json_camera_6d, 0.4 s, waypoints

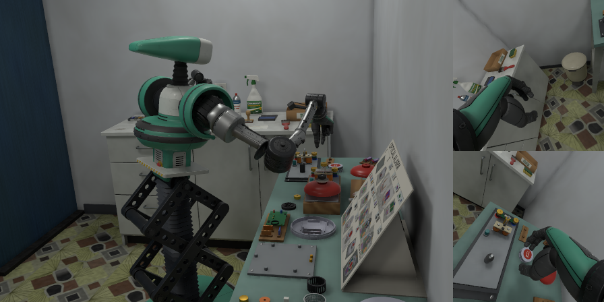R 375 -33 1885, 6 96 28, 42 -28 86, 39, tips 15 20 124, 24 74 125, 6 74 125, -10 40 66, -22 39 60. L -29 -194 2336, 7 96 28, -89 18 -41, 30, tips 15 -24 125, 24 -69 126, 6 -69 125, -10 -41 66, -21 -39 59. Base. Camera 648, -7 -96 -28
{"right": {"position": [0.375, -0.033, 1.885], "rotation": [-0.906, -0.066, 0.418, 0.420, -0.279, 0.864], "gripper": 0.039, "thumb": [0.015, 0.020, 0.124], "index": [0.024, 0.074, 0.125], "middle": [0.006, 0.074, 0.125], "ring": [-0.010, 0.040, 0.066], "little": [-0.022, 0.039, 0.060]}, "left": {"position": [-0.029, -0.194, 2.336], "rotation": [0.443, 0.224, -0.868, -0.894, 0.182, -0.409], "gripper": 0.030, "thumb": [0.015, -0.024, 0.125], "index": [0.024, -0.069, 0.126], "middle": [0.006, -0.069, 0.125], "ring": [-0.010, -0.041, 0.066], "little": [-0.021, -0.039, 0.059]}, "base": [0.000, 0.000, 0.000]}

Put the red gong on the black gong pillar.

{"right": {"position": [0.540, -0.001, 1.875], "rotation": [-0.598, -0.181, 0.781, 0.799, -0.222, 0.560], "gripper": 0.039, "thumb": [0.015, 0.020, 0.124], "index": [0.024, 0.074, 0.125], "middle": [0.006, 0.074, 0.125], "ring": [-0.010, 0.040, 0.066], "little": [-0.021, 0.039, 0.059]}, "left": {"position": [-0.029, -0.194, 2.336], "rotation": [0.442, 0.223, -0.869, -0.894, 0.182, -0.409], "gripper": 0.030, "thumb": [0.015, -0.024, 0.125], "index": [0.024, -0.069, 0.126], "middle": [0.006, -0.069, 0.126], "ring": [-0.010, -0.041, 0.065], "little": [-0.021, -0.039, 0.059]}, "base": [0.000, 0.000, 0.000]}
